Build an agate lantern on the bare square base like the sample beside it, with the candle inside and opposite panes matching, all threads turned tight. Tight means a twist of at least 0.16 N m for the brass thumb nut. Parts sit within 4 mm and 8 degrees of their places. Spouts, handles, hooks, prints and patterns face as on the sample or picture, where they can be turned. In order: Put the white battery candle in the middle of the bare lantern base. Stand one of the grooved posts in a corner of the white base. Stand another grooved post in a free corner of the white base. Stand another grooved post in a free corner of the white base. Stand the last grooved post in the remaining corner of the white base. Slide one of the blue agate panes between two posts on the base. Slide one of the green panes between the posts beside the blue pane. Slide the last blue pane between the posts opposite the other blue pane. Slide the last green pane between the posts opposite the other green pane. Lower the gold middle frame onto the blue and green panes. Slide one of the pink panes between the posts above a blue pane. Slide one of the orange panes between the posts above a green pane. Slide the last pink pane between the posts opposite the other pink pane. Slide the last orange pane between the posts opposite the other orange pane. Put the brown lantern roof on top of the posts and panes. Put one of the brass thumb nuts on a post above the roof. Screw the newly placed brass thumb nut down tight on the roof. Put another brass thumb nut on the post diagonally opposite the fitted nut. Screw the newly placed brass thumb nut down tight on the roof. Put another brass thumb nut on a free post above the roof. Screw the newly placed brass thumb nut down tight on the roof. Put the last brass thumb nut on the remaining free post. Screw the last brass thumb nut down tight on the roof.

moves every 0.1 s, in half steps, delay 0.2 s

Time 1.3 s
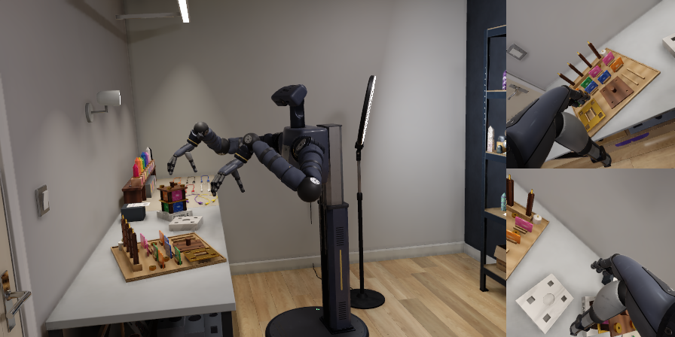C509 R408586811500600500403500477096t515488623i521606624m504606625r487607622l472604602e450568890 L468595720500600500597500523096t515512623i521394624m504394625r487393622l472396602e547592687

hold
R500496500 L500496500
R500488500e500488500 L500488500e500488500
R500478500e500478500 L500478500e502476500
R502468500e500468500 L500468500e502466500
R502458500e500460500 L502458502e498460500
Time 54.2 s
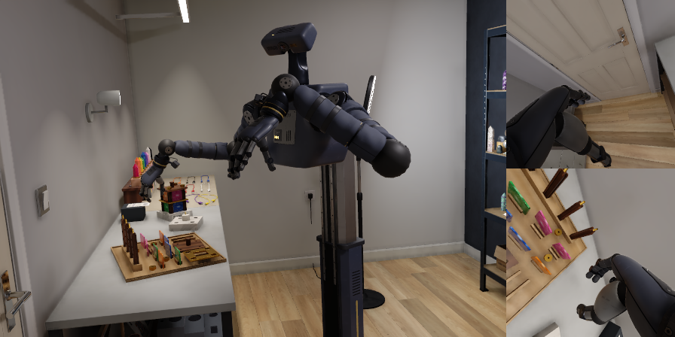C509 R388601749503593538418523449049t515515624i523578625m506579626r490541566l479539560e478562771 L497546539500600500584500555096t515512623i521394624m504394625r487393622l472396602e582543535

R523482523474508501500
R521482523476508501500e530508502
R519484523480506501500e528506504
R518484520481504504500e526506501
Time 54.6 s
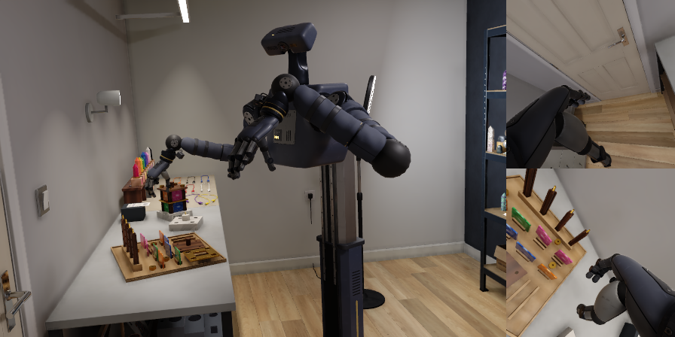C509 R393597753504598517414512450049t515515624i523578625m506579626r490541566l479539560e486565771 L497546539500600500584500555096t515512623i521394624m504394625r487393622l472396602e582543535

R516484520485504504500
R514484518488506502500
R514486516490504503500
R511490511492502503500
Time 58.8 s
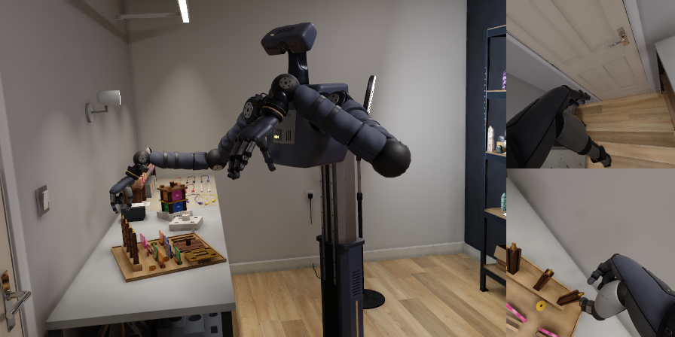C509 R359609717500600500412500453016t515525624i515569625m506543574r490540566l479539560e456567751 L497546539500600500584500555096t515512623i521394624m504394625r487393622l472396602e582543535

R500534502
R500532500
R502528500
R500522500
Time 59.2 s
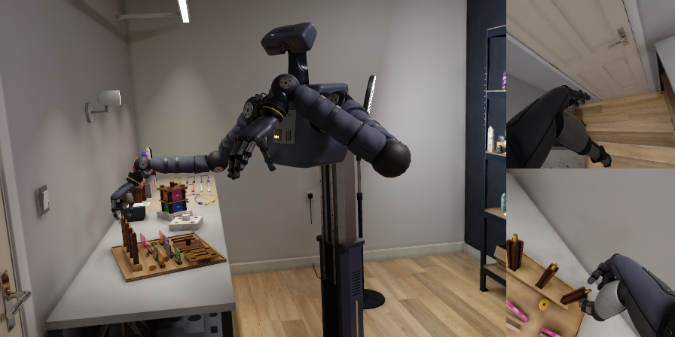C509 R359616717500600499412500452017t515525624i515569625m506543574r490540566l479539560e456569749 L497546539500600500584500555096t515512623i521394624m504394625r487393622l472396602e582543535

R500514500
hold
R500500500
hold
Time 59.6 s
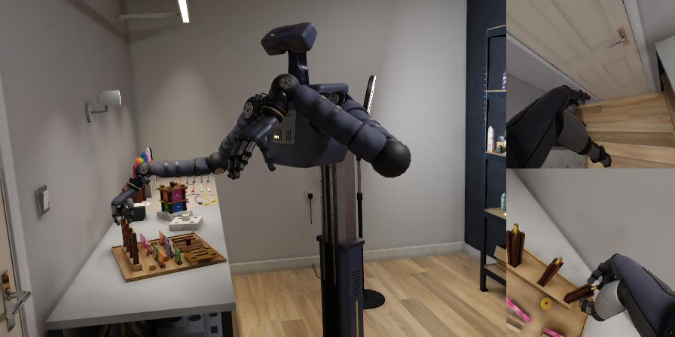C509 R359620717500600499412500452017t515525624i515569625m506543574r490540566l479539560e456570748 L497546539500600500584500555096t515512623i521394624m504394625r487393622l472396602e582543535

Rt500501500i500499500
Rt500505500i500496500
hold
Ri500496500
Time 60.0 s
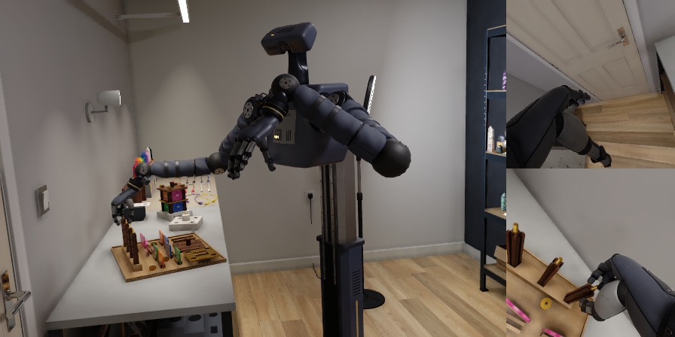C509 R359620717500600499412500452016t515525624i515569625m506543574r490540566l479539560e456570748 L497546539500600500584500555096t515512623i521394624m504394625r487393622l472396602e582543535

Rt500503500i500496500
Rt500503500i500496500
Rt500503500i500496500
Rt500503500i500496500
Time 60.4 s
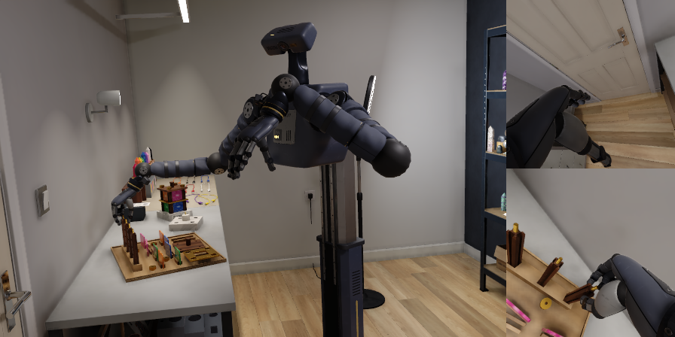C509 R359620717500600499412500452009t515530624i516564625m506543574r490540566l479539560e456570748 L497546539500600500584500555096t515512623i521394624m504394625r487393622l472396602e582543535

Rt500503500i500496500
Rt500503499i500496499r500500499
Rt500508497i501492497m500500497r500500497l500500498
Rt501512496i502489496l501500497
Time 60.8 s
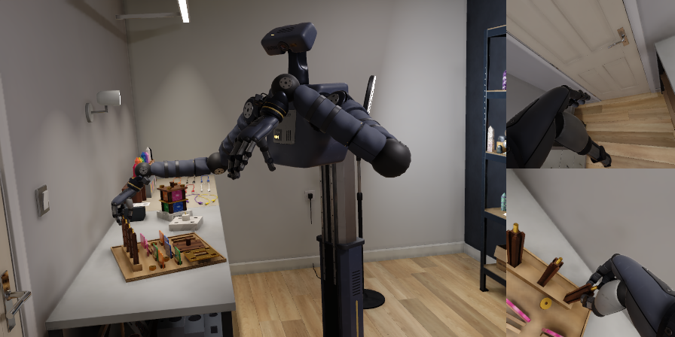C509 R359620717500600499412500453005t515532624i515561626m506543574r490540566l479539560e456570748 L497546539500600500584500555096t515512623i521394624m504394625r487393622l472396602e582543535

Rm500500497r500500497
Rt502512497i502489497m500500497r500500497l501501497
Rm500500497r500500497
Rm500500497r500500497l500500498
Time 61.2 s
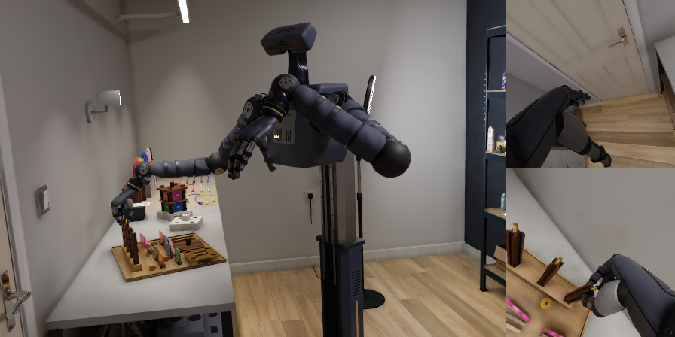C509 R359620717500600499412500452004t515533624i516560625m506544571r490540563l479540556e456570748 L497546539500600500584500555096t515512623i521394624m504394625r487393622l472396602e582543535

Rm500500497r500500497l500500498
hold
R500494500i501489496m500500497r500501497l500501498
R500486500
R500474500m500500497l500501498
